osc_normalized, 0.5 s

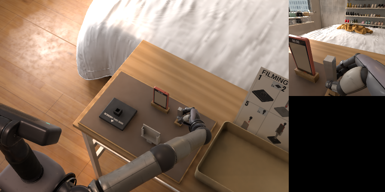R 643 -179 93, -4 72 -69, 100 6 0, 11, tips 12 24 105, 18 48 106, 3 49 105, -10 42 103. Base. Camera -84 -505 1513, 43 30 -85, 57 -82 0

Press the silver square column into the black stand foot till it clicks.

[-0.210, 0.427, 0.273, 0.000, 0.000, 0.000, 1.00, 0.000, 0.000, 0.000, 0.000, 0.000, 0.000, 0.000, 0.000, 0.000, 0.000, 0.000, 0.000, 0.000, 0.000, 0.000]
